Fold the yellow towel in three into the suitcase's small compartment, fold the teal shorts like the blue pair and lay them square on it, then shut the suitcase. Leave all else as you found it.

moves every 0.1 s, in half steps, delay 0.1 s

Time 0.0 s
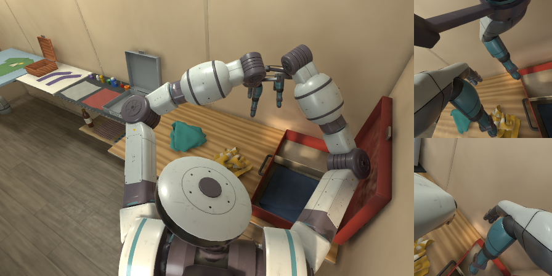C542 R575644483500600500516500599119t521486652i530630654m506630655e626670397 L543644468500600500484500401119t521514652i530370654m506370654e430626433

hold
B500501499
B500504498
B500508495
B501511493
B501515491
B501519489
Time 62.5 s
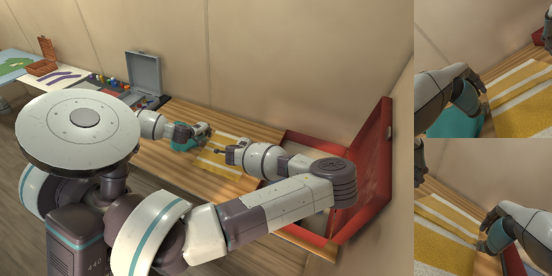C542 R539727472518594530548466581027t521534653i530582654m506582654e581632353 L487726504518594529452534419027t521466653i530418655m506418655e352659484

Re481440533
Re480440534
Re480446529
R500500500
L500500500
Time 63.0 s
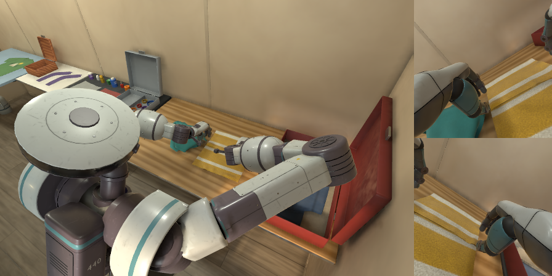C542 R539726472518594530548465581027t521534653i530582654m506582654e576618360 L486726504518594529452535419027t521466653i530418655m506418655e352658484

hold
hold
hold
R487502474491500505500e511508477 L485502471491500505500e501500499
R476504446484498509500e524522449 L471504443484498512500e493492501
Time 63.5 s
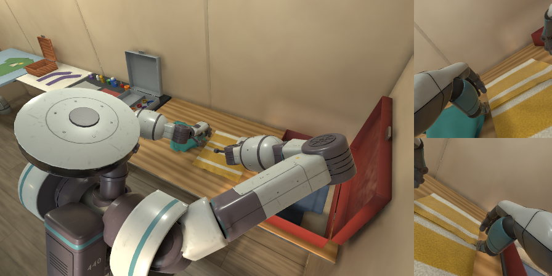C542 R538727470516595527549469581027t521534653i530582654m506582654e577619358 L485727501517595527451532418028t521466653i530418655m506418655e352658484

R471502432481498512500e528534438 L466502431481498512500e492488500
R473504433481498512500e526538439 L467504430481498512500e494488500
R474520443481498512500e521548449 L468518437481498512500e497496500
R475536450482496510500e515544465 L471534446481498512500e501506499
R477540453485498510500e507524481 L472542450484498512500e501512499
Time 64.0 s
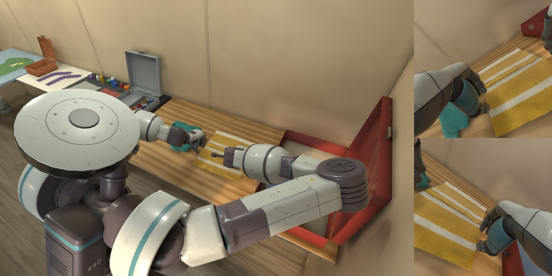C542 R530732451506599509549489587027t521534653i530582654m506582654e583630345 L475732482506599509451511413028t521466653i530418655m506418655e350657484

R478538458485498510500e507522483 L473540452485498510500e501512499
R485534471488498508500e505530488 L481534466488498508500
R492526485493500504500e503528495 L491526484493500504500
R498524494494500502500e501524499 L498526494494500502500
R497524497e500516503 L497526497494500502500
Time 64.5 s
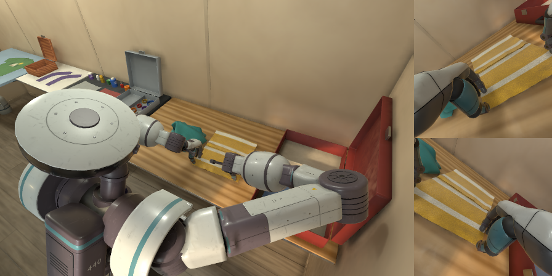C542 R527740445501600501548499587027t521534653i530582654m506582654e584637342 L472740475501600501452502412028t521466653i530418655m506418655e350660483

R500520497499500501500e498510504 L499520499
R499514499e500504503 L500512497
R499512499 L500510497
R500510500 L500510500
R500510500 L500512500
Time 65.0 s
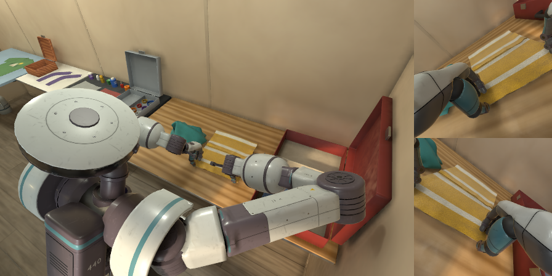C542 R527744445500600500549500587027t521534653i530582654m506582654e584639343 L472744474500600500452500413028t521466653i530418655m506418655e350662483

R500510500 L500510500
hold
Rm500501501 L501502501
hold
Ri501501501 Li499501500
Rt500502500i501500501m500500501 Lt500497500i499502500m500502500
Rt500501500i500501501 L501502501m500501500
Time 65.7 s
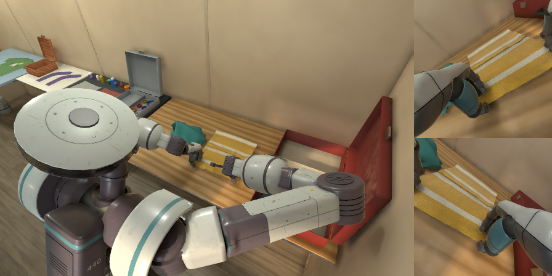C542 R527744445501600501549499587026t521534653i530581655m506581654e584640343 L472745474500600500452500413026t521465653i530419655m506419655e350663483

R500506500t501507498i500497499m500498499 L501504501t501490498i500505499m500503499
Rt500501500i500498500m500499500 Lt500497500i500503500m500503500
Rt500503500i500496500m500496500 L500504500t500495499i500504499m500502500
Rt501510497i500492498m500497499 Lt501485495i500511496m500505498
Rt502525491i500483494m500492497 Lt503475491i500517494m500509497
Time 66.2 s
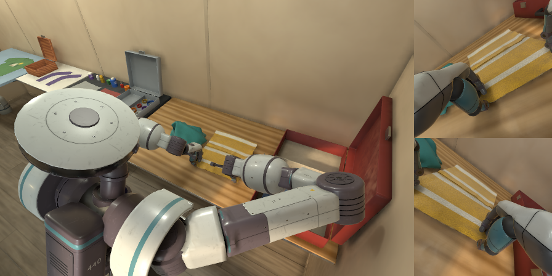C542 R527744445500600501549499587015t522541652i530576654m506577654e584640343 L472745475501600500452500413010t522455652i529425653m506423654e351663483

Rt503529489i500481493m500491496 Lt502483494i500512497m500506498
R499502499 Lt502485495i500510497m500504499
Rt502521491i499484494m501495499 Lt502482493i500513496m500504499
Lt502484494i500512496
Rt502521491i499482493m500495499 Lt502481492i499514495m501505498
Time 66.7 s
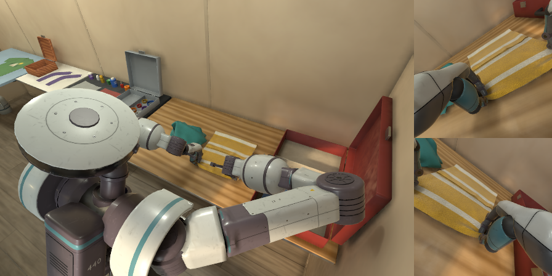C542 R527745445500600500548500587000t523553649i530571653m506568651e584640343 L472746474501600500452500413000t523449651i530429653m506429652e351663483

Rt502522491i499481493 Li499515495m501505499
Rt503523490i499480493m500495499 Lt502477490i499517493m501507498
Rt503524489i500479492m500494498 Lt503473488i499520492m500508497
Rt503525488i500478491m501494498 Lt503472487i499521492
Rt503526488i500478491m501494498 Li500521491m500508496
L499502501t504471487i500522491m501509497
Rt504527488m500494498
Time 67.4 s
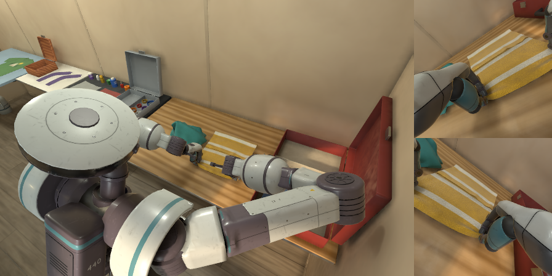C542 R527744445500600500549500587000t523552650i531570654m507566652e584639343 L472745475501600500451500413000t522449651i529429654m506432653e350663483

Ri499478490 Lt503470486
Rt502528487i498477490m500493497 Li501523490m500508496
hold
R501504501 L500502500
R504496502i501476490 L501494501
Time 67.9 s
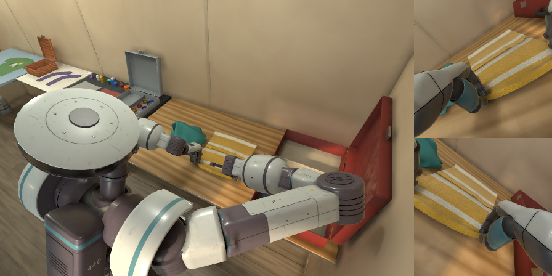C542 R526744445500600500548500588000t521553651i527571654m506565652e584639343 L471745475501600500452500413000t522449651i528429654m506433652e350663483

R504488502 L503486503t504470486m501507497
R504482504t504529486m500494497 L504480504
R502478506i497477490m500493497 L502476506
R506468513e500476500 L505468512t504469485m500508496
R510458520e497468505 L512460519i500524490
